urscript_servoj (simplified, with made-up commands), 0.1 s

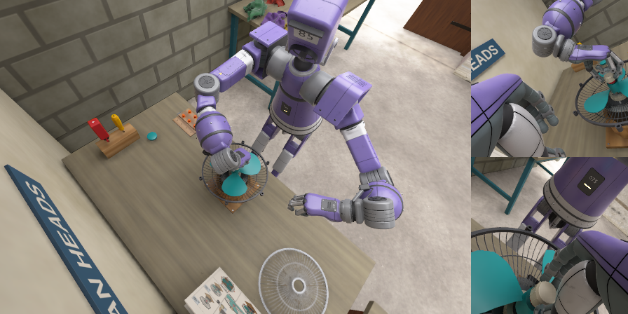R joints 105 5 -94 69 122 -103 -118, 399 34 223, 0 1 -100, -100 -9 0, 26, tips 15 26 124, 24 67 126, 7 66 125, -10 40 66. L joints 39 60 14 103 106 -90 -39, 420 322 350, 15 -27 -95, -47 83 -31, 28, tips 15 -25 124, 24 -69 125, 6 -68 125, -10 -40 66. Torso joints 492. Base. Camera 760 291 1040, -41 -30 -86, -70 71 8
right: servoj([1.8306, 0.0857, -1.6488, 1.2116, 2.1210, -1.7954, -2.0652])
right: rq_move(187)
right: set_thumb([0.015, 0.026, 0.124])
right: set_index([0.024, 0.067, 0.126])
right: set_middle([0.007, 0.066, 0.125])
right: set_ring([-0.010, 0.040, 0.066])
left: servoj([0.6742, 1.0439, 0.2383, 1.8017, 1.8485, -1.5625, -0.6804])
left: rq_move(180)
left: set_thumb([0.015, -0.025, 0.124])
left: set_index([0.024, -0.069, 0.125])
left: set_middle([0.006, -0.068, 0.125])
left: set_ring([-0.010, -0.040, 0.066])
set_torso([0.492])
set_base([0.000, 0.000, 0.0000])

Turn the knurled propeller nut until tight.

right: servoj([1.8448, 0.0787, -1.6698, 1.2092, 2.1282, -1.7910, -2.0684])
right: rq_move(196)
right: set_thumb([0.015, 0.025, 0.124])
right: set_index([0.024, 0.066, 0.126])
right: set_middle([0.007, 0.061, 0.125])
left: servoj([0.6763, 1.0445, 0.2386, 1.8013, 1.8497, -1.5628, -0.6799])
left: set_index([0.023, -0.069, 0.126])
left: set_middle([0.006, -0.069, 0.126])
left: set_ring([-0.010, -0.040, 0.065])
set_base([0.000, 0.000, 0.0001])
